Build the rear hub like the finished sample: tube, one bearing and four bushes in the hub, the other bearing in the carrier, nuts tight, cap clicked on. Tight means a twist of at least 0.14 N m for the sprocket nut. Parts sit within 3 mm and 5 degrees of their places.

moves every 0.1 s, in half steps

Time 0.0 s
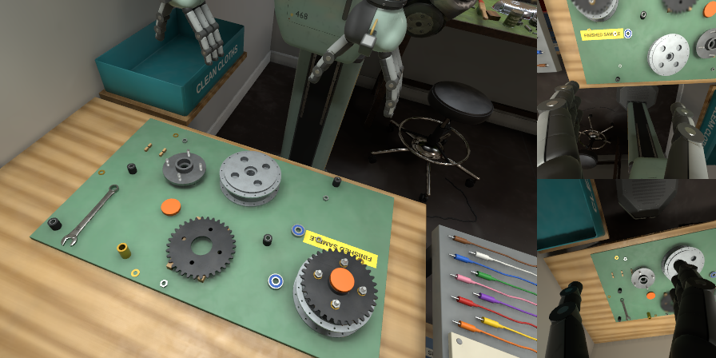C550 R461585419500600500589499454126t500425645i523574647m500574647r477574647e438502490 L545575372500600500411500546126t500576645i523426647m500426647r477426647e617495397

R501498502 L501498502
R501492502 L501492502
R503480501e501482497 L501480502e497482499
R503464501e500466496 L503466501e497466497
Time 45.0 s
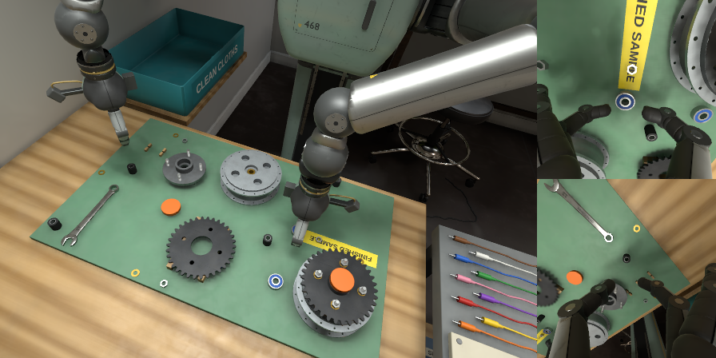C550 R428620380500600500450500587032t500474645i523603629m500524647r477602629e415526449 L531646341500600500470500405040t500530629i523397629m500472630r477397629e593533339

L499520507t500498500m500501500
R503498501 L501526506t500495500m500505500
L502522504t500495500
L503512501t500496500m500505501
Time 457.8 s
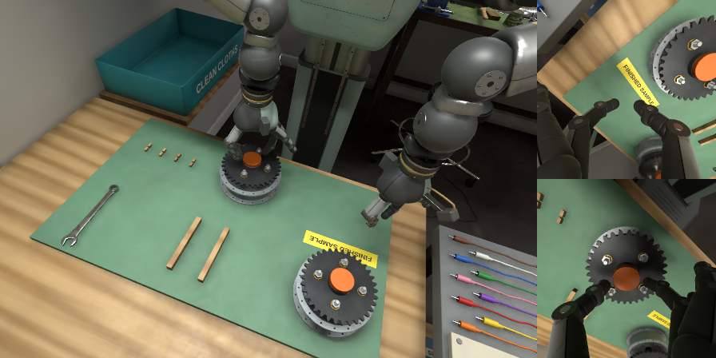C550 R501626376500600500593500536046t500467644i523596634m500532646r477595635e440523398 L566620332500600500413500451020t500520645i523397629m500482647r477397629e632517341

R499506503
R501510502i500503497
R501512502
R501512502r500501499
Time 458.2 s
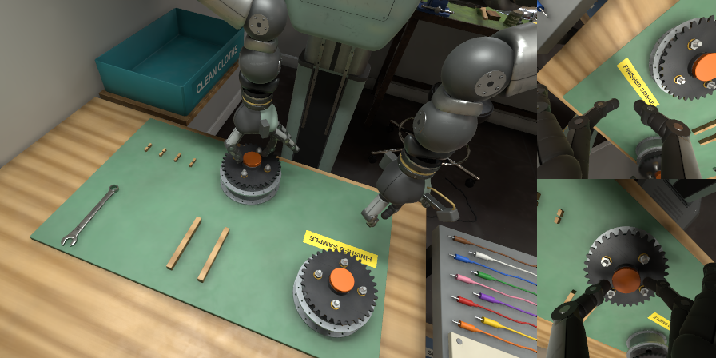C550 R501628376500600500593500536047t500467644i523601630m500532646r477602630e440524398 L566620332500600500413500451020t500520645i523397629m500482647r477397629e632517341

R499512503
hold
hold
hold
Rt500503500i500501500m500497500
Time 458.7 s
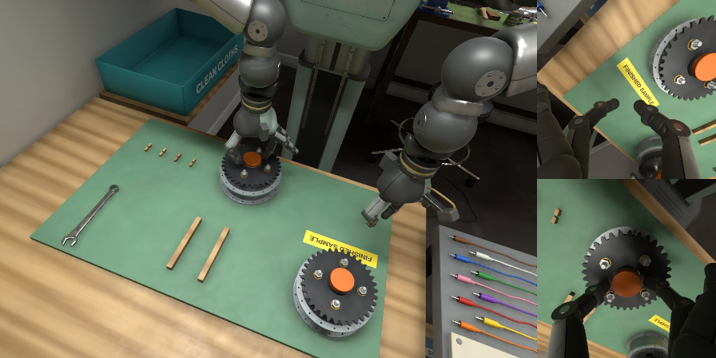C550 R501629376500600500593500536047t500467644i523602629m500532646r477602629e440526398 L566620332500600500413500451020t500520645i523397629m500482647r477397629e632517341

Rt500504500m500496500
Rm500496500
Rt500504500m500496500
Rt500500501m500499500
Rt500502500i500498502m500495499r500497503
Ri500496504r500495505
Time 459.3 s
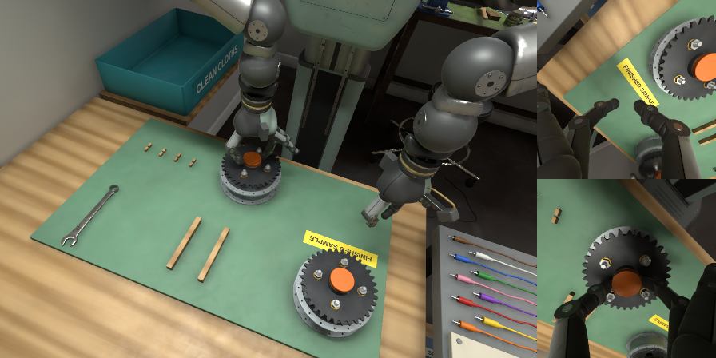C550 R501629376500600500593500536041t500470645i523603629m500529646r477602629e440525398 L566620332500600500413500451020t500520645i523397629m500482647r477397629e632517341

Rt500503499i500495504r500494505
Ri500496504m500495499r500496503
Ri500496503
Ri500495503r500501499
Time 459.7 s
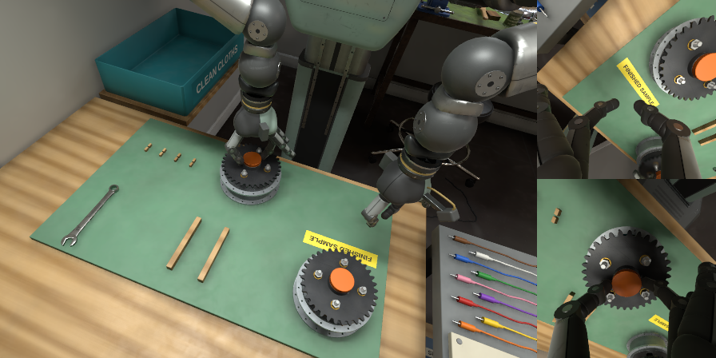C550 R501629376500600500593500536040t500470645i523596634m500528646r477593637e440525398 L566620332500600500413500451020t500520645i523397629m500482647r477397629e632517341

Ri500496503
R501498502i500496503
R501496502
R501494502
R501492502
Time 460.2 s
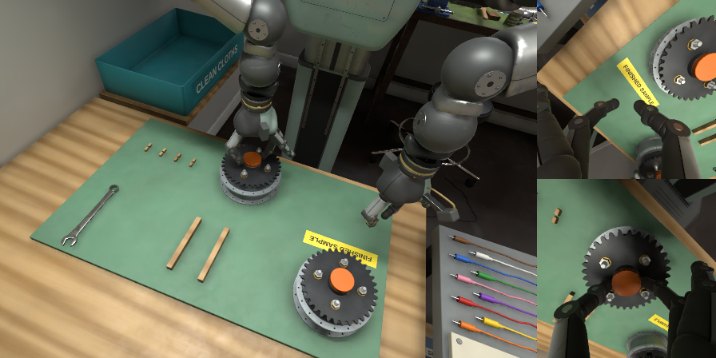C550 R501629376500600500593500536040t500470645i523591638m500528646r477592638e440525397 L566620332500600500413500451020t500520645i523397629m500482647r477397629e632517341

R499492503
R499494503
hold
Rt500503500
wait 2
Rm500495499
Rm500496500r500503498
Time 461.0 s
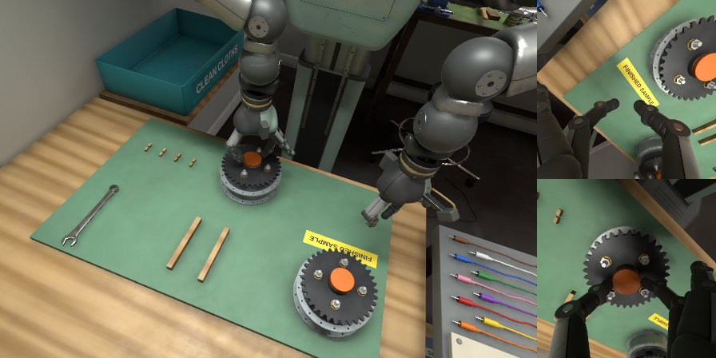C550 R501628376500600500593500536039t500471645i523591638m500528646r477592638e440525398 L566620332500600500413500451020t500520645i523397629m500482647r477397629e632517341

Rt500501500m500499500r500501499
Rt500499500m500501500r500501500
hold
Rt500499500m500501500r500499501
Rt500498500m500501500r500499501
Rt500496500m500503500
Rt500495500m500504500
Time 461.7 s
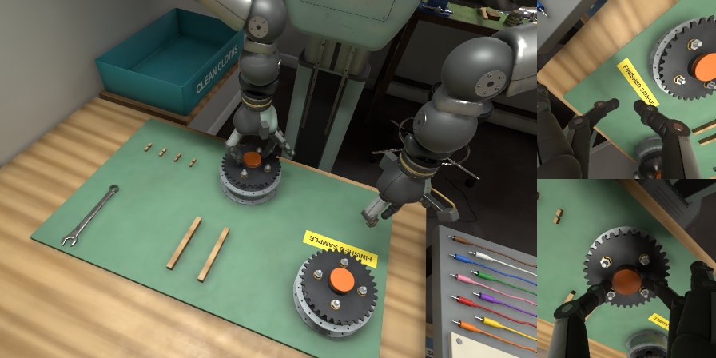C550 R501628376500600500593500536043t500469645i523591638m500530647r477592638e440525398 L566620332500600500413500451020t500520645i523397629m500482647r477397629e632517341

R501498502i500504497r500504497
Rt500497500i500508494r500506495
Ri500509493
Ri500507494m500501500
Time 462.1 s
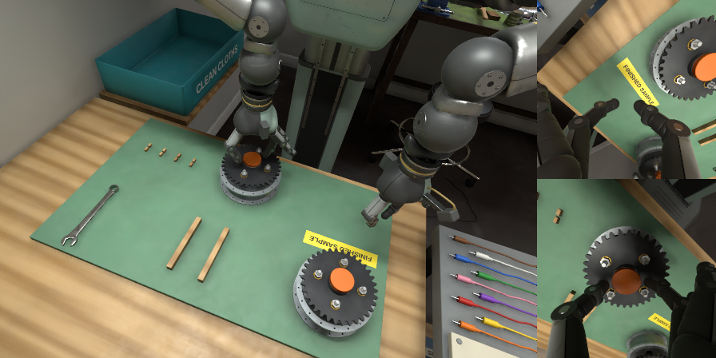C550 R501628376500600500593500536050t500465645i523598633m500533647r477595636e440525398 L566620332500600500413500451020t500520645i523397629m500482647r477397629e632517341

Rr500505496
Ri500503498
Rr500504497
Rr500504496
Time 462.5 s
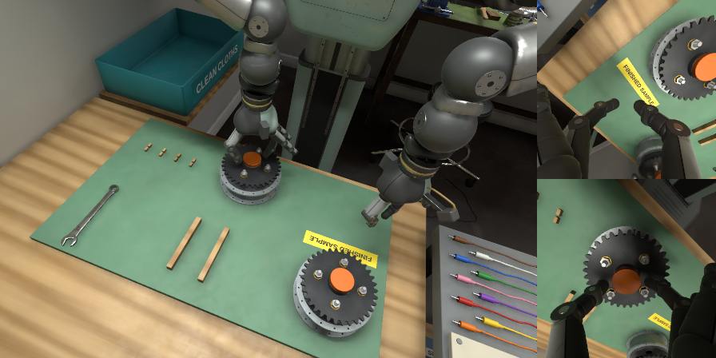C550 R501628376500600500593500536051t500465645i523603629m500534646r477599633e440525398 L566620332500600500413500451020t500520645i523397629m500482647r477397629e632517341

Rr500504496
R499496503
R499484503r500503498
R493470503
R461464506r500504496
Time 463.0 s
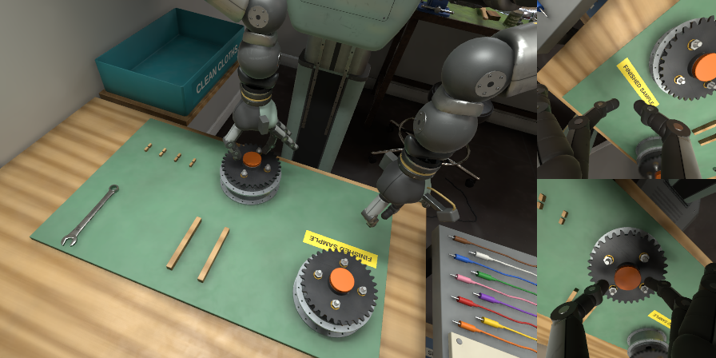C550 R500624376500600499593500536051t500465645i523603629m500534646r477600631e439523399 L566620332500600500413500451020t500520645i523397629m500482647r477397629e632517341

R427464509
R406470512r500502498e439476576
R399472511e442482582
R398472510e445490584
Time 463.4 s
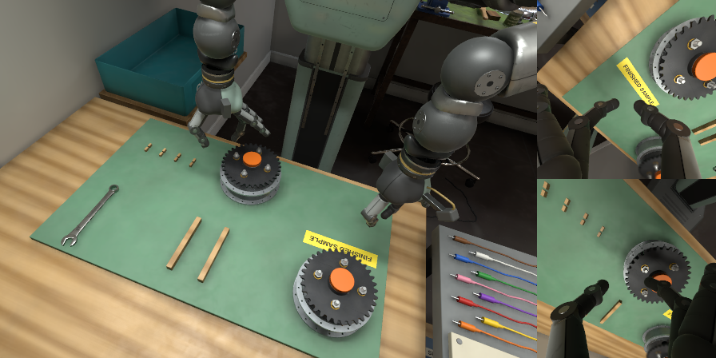C550 R480617378500600499593500536051t500465645i523603629m500534646r477603629e426518415 L566620332500600500413500451020t500520645i523397629m500482647r477397629e632517342

R398474510
R403474511501500502500
R410476511e475480568
R432480506e489476545
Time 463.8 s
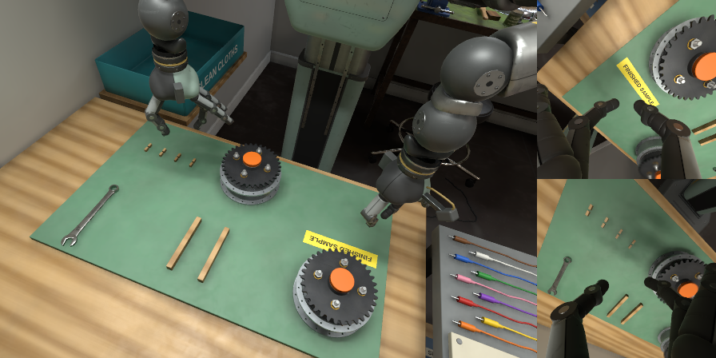C550 R459612380500600500593500536051t500465645i523603629m500534646r477603629e417516432 L566620332500600500413500451020t500520645i523397629m500482647r477397629e632517342

R458486505e493488528
R479494503
hold
hold
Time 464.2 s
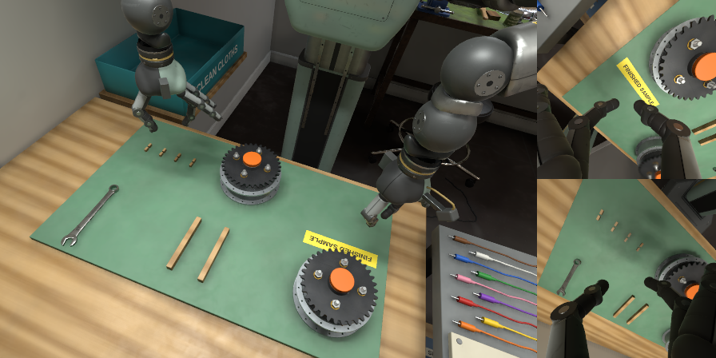C550 R455611381500600500593500536051t500465645i523603629m500534646r477603629e416515437 L566620332500600500413500451020t500520645i523397629m500482647r477397629e632517342

hold
hold
hold
hold
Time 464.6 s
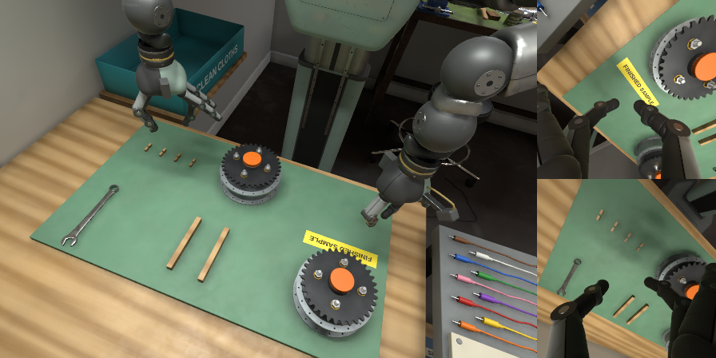C550 R455611381500600500593500536051t500465645i523603629m500534646r477603629e416515437 L566620332500600500413500451020t500520645i523397629m500482647r477397629e632517342

hold
hold
hold
hold
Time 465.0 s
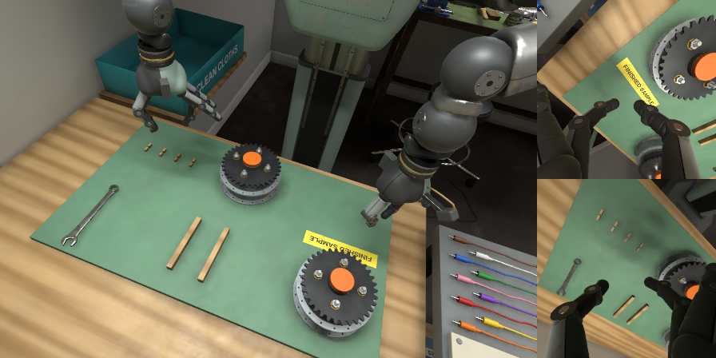C550 R455611381500600500593500536051t500465645i523603629m500534646r477603629e416515437 L566620332500600500413500451020t500520645i523397629m500482647r477397629e632517342

done
